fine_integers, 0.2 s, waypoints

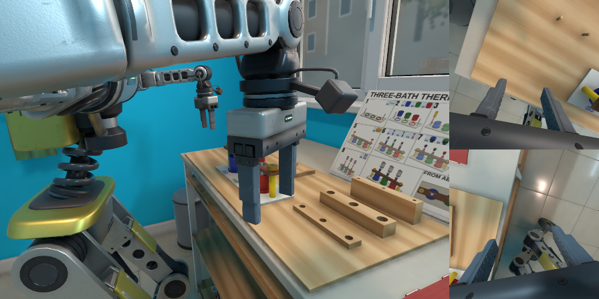R 314 -355 172, 0 0 -100, -77 -63 0, 80. L 331 399 143, 4 1 -100, 41 -91 1, 52. Base. Camera 203 -647 325, 17 95 -26, 98 -19 -5
31388,-35486,17180,-28387,13438,-52,7995,33147,39907,14322,30701,6534,601,5181,0,0,0

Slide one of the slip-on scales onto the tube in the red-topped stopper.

31351,-35480,17154,-28444,13321,-1,7995,43938,37771,13322,31048,4666,1718,5180,-2,2,2
